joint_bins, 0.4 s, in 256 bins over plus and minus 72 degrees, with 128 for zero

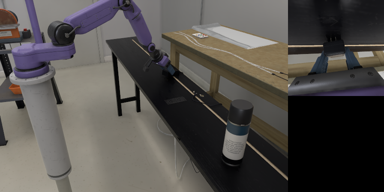R joints -9 -26 69 84 4 -13 -3, 594 346 45, 53 36 -77, -56 83 0, 48. Camera 376 -902 582, 5 87 -48, 100 -8 -3

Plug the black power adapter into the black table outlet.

128 128 124 131 129 129 127 103
